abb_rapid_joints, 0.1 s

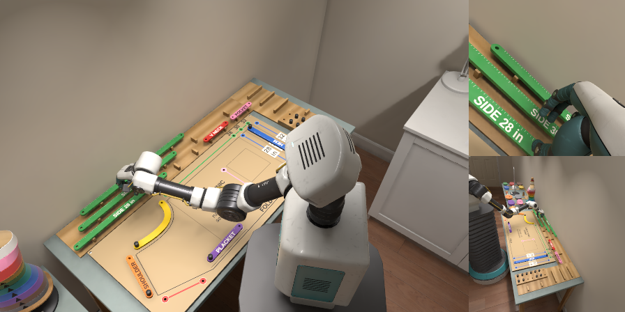R joints 34 8 65 -4 -62 17, 626 -335 59, 3 -1 -100, 95 -32 3, 33, tips 15 23 124, 24 71 125, 6 71 125, -10 40 66, -21 39 60. Torso joints 405. Base. Camera 100 476 1248, 11 -66 -75, -99 -17 0
MoveAbsJ [34.0,8.3,65.5,-3.9,-61.9,17.4], vmax, fine, tool0;
g_MoveTo 32.7;
Set_thumb [15.2,23.2,123.9];
Set_index [24.0,71.0,125.3];
Set_middle [6.4,70.7,125.3];
Set_ring [-9.7,40.1,66.0];
Set_little [-21.4,39.2,59.8];
Set_torso [404.8];
Set_base [0.0,0.0,0.0];

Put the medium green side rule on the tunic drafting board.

MoveAbsJ [38.8,9.1,56.0,-9.0,-58.9,25.7], vmax, fine, tool0;
g_MoveTo 32.8;
Set_thumb [15.3,23.3,124.0];
Set_index [24.0,71.7,125.6];
Set_middle [6.3,70.6,125.3];
Set_ring [-9.7,40.1,66.1];
Set_little [-21.3,39.2,59.9];
Set_base [-0.1,-0.1,0.0];
